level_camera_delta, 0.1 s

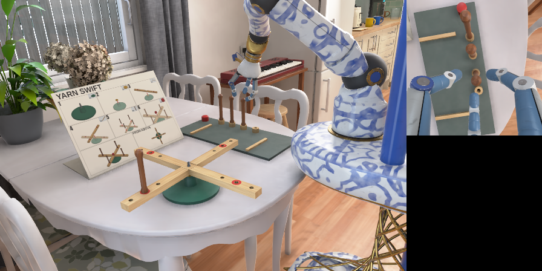R 135 337 1266, -23 93 28, 97 19 15, 45, tips 0 -31 147, 27 15 147, -26 15 147. Base. Camera 499, -2 37 93, 100 6 0

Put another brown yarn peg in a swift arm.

R502501503501501500499t500501500i500500500m500500500 B500500500
